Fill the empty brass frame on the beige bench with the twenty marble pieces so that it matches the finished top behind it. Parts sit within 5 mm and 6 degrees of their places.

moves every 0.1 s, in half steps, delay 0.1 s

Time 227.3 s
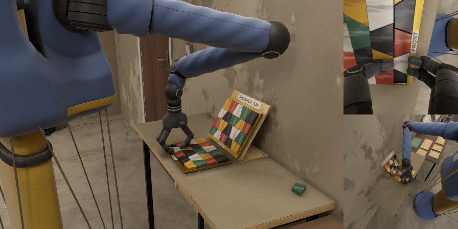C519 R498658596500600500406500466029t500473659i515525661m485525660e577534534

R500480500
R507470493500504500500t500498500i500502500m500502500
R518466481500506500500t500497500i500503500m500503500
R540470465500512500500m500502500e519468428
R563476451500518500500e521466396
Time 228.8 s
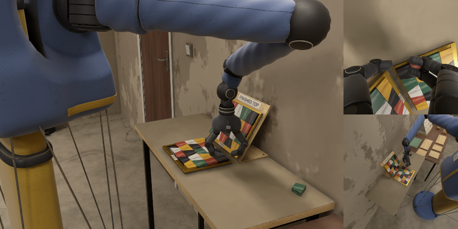C519 R553650555499600501401499517036t500470659i515528660m485528660e575515457

R599498424500528500500
R597498424498528500500
R597496424498528498500e470488437
R599496426498528498500e473486443
R599496426500528498500e475492454
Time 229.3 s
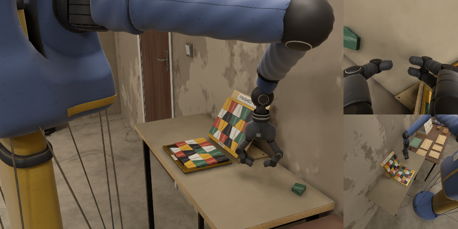C519 R580650534499600501409499542036t500470659i515528660m485528660e566512438

R597498426500528498500e477496461
R582498435498524498500e485498474
R565500450498518498500e489498482
R543504468498512498500
R524508480500506498500
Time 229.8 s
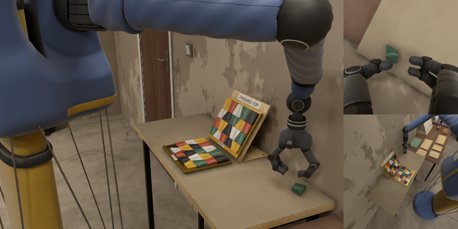C519 R602651517500600501420499560036t500470659i515528660m485528660e562511431

R510510492500504498500
R507514495
R502512498
R500510500
hold
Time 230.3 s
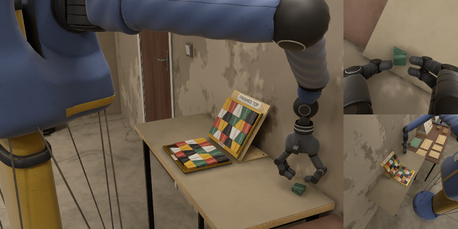C519 R605654515500600501422500562036t500470659i515528660m485528660e562512432

hold
R500498502
hold
R500500502
R502514502498498498500
R502526500
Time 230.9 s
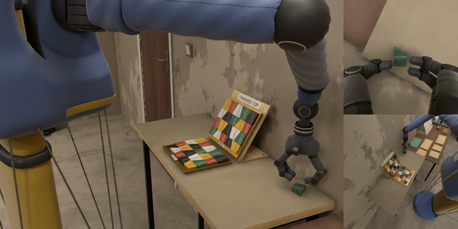C519 R605655515501600501421500562036t500470659i515528660m485528660e563512433

R500530500500498500500
R500526500t500505500i500496500m500495500
R502520502i500495500
R502512500t500505500m500495500
R502506500t500499500i500500501m500499500
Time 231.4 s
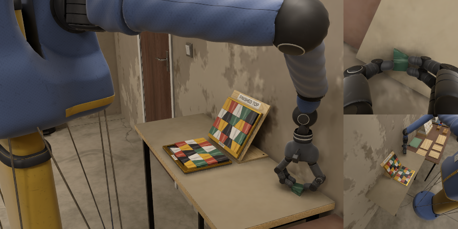C519 R605661515501600501421500561030t500473659i515525660m485525661e564515435

Rt500501499i500498499m500498499
Rt500503497i500497498m500496498
Rt500502499i500498499m500498499
hold
Rt500503499m500497499
Ri500497499
R500498500t500504498m500496499
R500492500
R502480500t500506498i500495499m500495499
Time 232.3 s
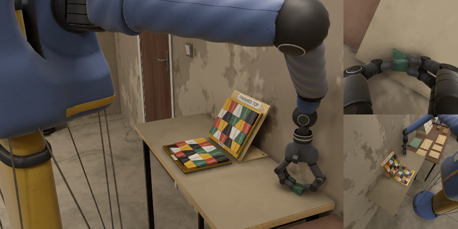C519 R605661515501600501421500561030t500473658i515525660m485525660e563515434

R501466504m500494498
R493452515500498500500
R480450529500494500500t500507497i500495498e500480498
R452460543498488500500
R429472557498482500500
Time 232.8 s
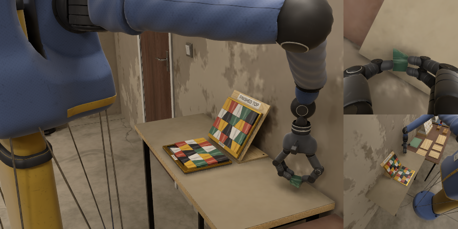C519 R600652520500600500418500557029t500473659i515524660m485524660e563511433

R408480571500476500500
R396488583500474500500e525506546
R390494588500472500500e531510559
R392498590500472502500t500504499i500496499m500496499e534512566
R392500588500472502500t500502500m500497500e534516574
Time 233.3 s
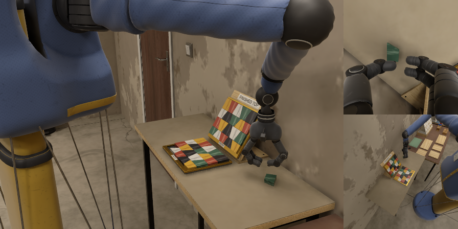C519 R574650541501600500407501536018t500479656i515520658m485519658e570513446

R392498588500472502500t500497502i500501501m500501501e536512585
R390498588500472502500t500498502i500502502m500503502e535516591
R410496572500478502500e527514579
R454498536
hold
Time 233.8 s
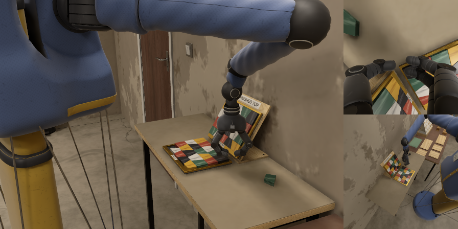C519 R551650560500600500401500517021t500478658i515521660m485521660e578516467

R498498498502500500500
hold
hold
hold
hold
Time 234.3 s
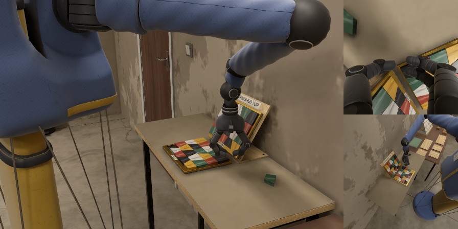C519 R551650560500600500401500516021t500478658i515521660m485521660e578516467

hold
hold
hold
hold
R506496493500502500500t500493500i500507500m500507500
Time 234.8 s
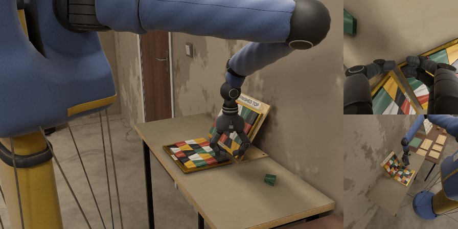C519 R551650560500600500401500516021t500478658i515521660m485521660e577516467

R515496485500504500500
R533496470500508500500
R549496457500510500500i500503500m500503500
R564496444500514500500
R576496438500516500500e475486434
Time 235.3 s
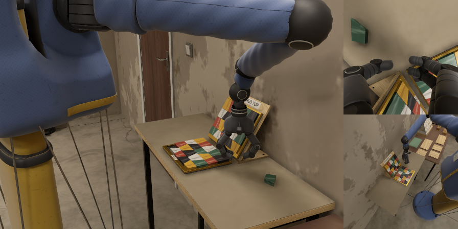C519 R562650551500600500403500524035t500471658i515528660m485528660e574515455

R579496434500518500500e474482436
R578496436500518498500
R566498444498514498500
R554502456498510498500
R535506470500508500500
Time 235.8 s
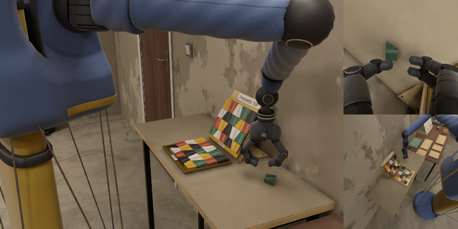C519 R582650536500600500407500537035t500471658i515528660m485528660e568512442

R520508482500506500500
R508508491
R502510498
R498510502
R498506502
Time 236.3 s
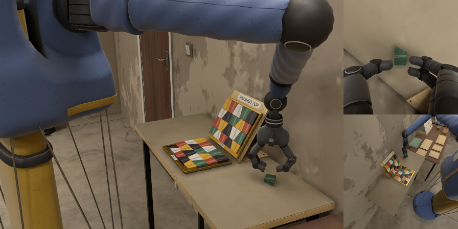C519 R585654533499600500408499540035t500471658i515528660m485528660e567513441

R496502499
hold
hold
hold
R498510500
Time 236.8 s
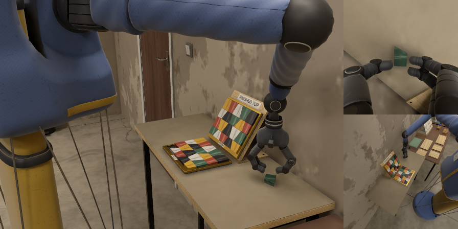C519 R585654533500600500408499540035t500471658i515528660m485528660e567514441

R498524500
R498530500500498498500
R498524500t500506500i500496500m500496500
R496516499t500507500i500495500m500495500
R498506500i500495500m500495500e503500507
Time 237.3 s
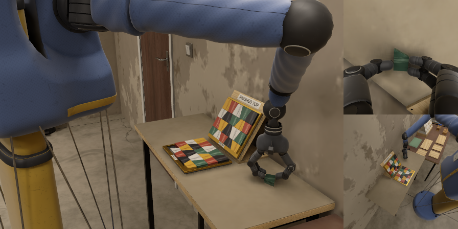C519 R585661533500600500408500539030t500474659i515526660m485526660e568516442

R498500502t500499500i500499500m500499500
Rt500502498i500498499m500498499
Rt500504497i500496498m500496498
hold
R498500500t500505498
Rt500506498i500496499
Rt500506497m500496499
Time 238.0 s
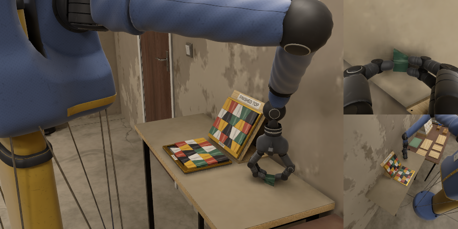C519 R585661533500600501408500539030t500473659i515525660m485525660e568516443

R498496500
R498490500
R498478500
R495466503
R486460509500498500500
R476458518498496500500
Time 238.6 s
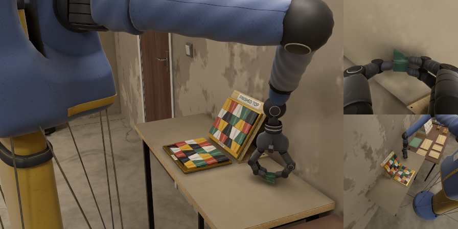C519 R584657533500600501408500539030t500474658i515526660m485526660e567514441

R456462536498490500500
R436472552500486500500e517496536
R419484567500480502500
R407490575500478502500
R400494580500476500500
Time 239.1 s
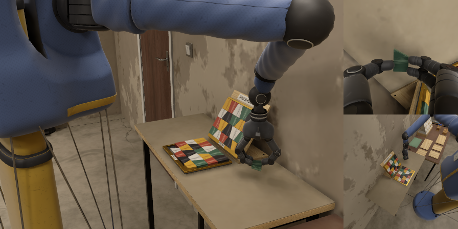C519 R569650546500600500404500527030t500474658i515526660m485526660e572514452

R400496580500476500500e531514588
R400496580500478502500e531512600
R400496580500478502500e526520603
R400498580500476500500e523522609
R400498582500476500500e519522616
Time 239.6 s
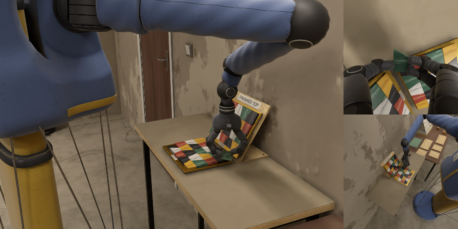C519 R543650567500600500400500506030t500474658i515526660m485526660e580518480

R400498582500476502500e514520623
R400498580500478502500t500506497i500495498m500495498e508522622
R402498580502478500500e499522628
R400496580502476500500
R400496580500476500500
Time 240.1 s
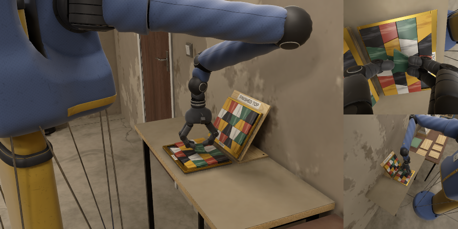C519 R517650589500600500401500484030t500474658i515526660m485526660e582524517

R403498578500478500500
R415500569500480500500e475516615
R432502556500484500500e478494600
R454504538502490500500e483478572
R471506521e487486542
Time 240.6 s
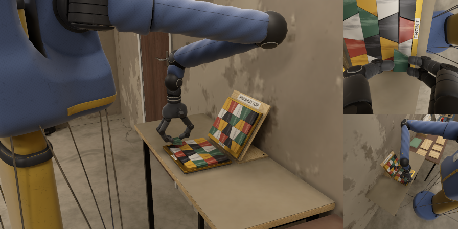C519 R496651607500600500406500467030t500474658i515526660m485526660e576525548

R488506510500498502500e495496513
R495508503500498502500e498504500
R498508500
R498506500
hold
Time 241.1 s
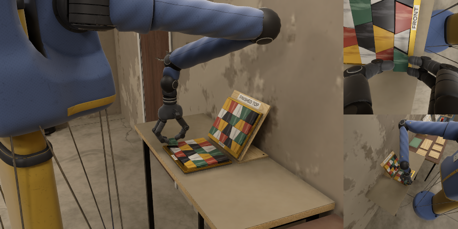C519 R494654608499600500406499465030t500474658i515526660m485526660e575526551

hold
hold
R498506502
R500514500500502498500
R501514496
R501510494
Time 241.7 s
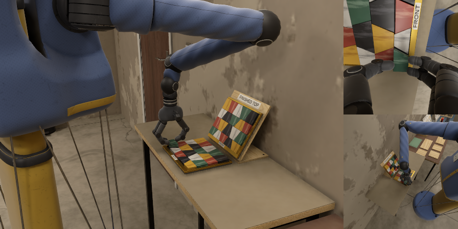C519 R494656608500600500406500466030t500474658i515526660m485526660e574528550

R499508494
R498506498
R498506500
R498504500
hold
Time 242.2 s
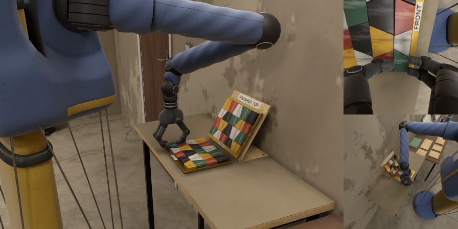C519 R494659608500600500406500466030t500474658i515526660m485526660e574529549

hold
Rt500503499i500497499m500497499
R498496502t500501500i500499500m500499500
R498488502t500498500i500502500m500502500
R498480500
R502468492
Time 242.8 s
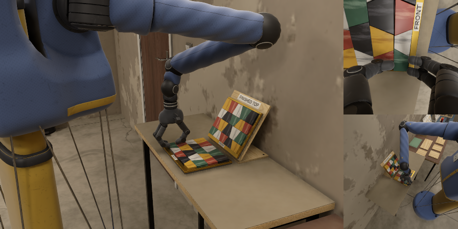C519 R495657608500600501406500466032t500472658i515527660m485527660e575528549

R507454483t500496500i500503500m500503500
R518438469t500491502i500508501m500508501e521450455
R532426451t500496500i500503500m500503500e528434432
R546418432t500493504i500510507m500510507
R553416419t500491512i500514517m500514517
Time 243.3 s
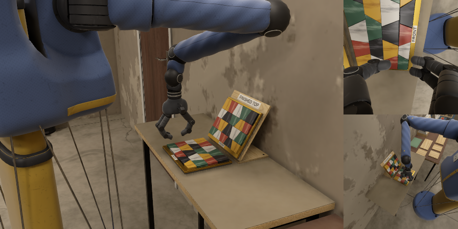C519 R502640597500600501406500466045t500466659i515533662m485533662e580514535

R556418413t500478517i500523516m500523516
R556426415t500476514i500520510m500520510
R549442430i500514503m500514503
R537458448e501460406
R521472467t500497499e498472440
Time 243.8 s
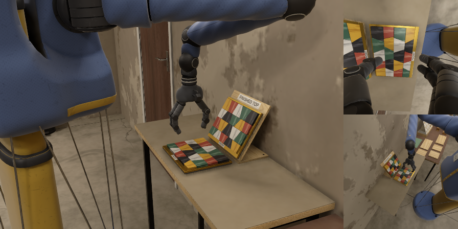C519 R516623577500600501406500466098t500439678i515559678m485559678e584500503

R512482482
hold
hold
hold
hold
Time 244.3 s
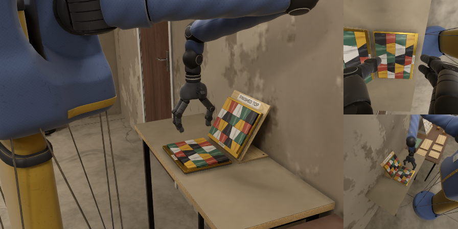C519 R518621575500600501406500466100t500438676i515560678m485560678e583498499

hold
hold
hold
hold
hold
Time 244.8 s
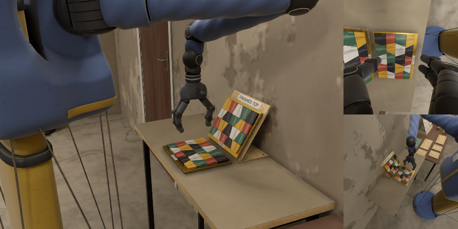C519 R517621574500600501406500466100t500438676i515560678m485560678e583498499

hold
hold
hold
hold
hold
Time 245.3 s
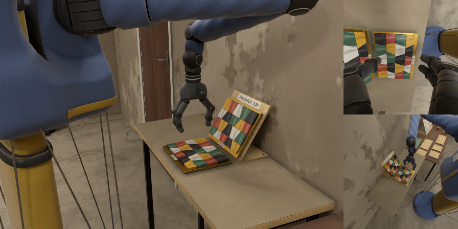C519 R517621575500600500406500466100t500438676i515560678m485560678e584498499

done
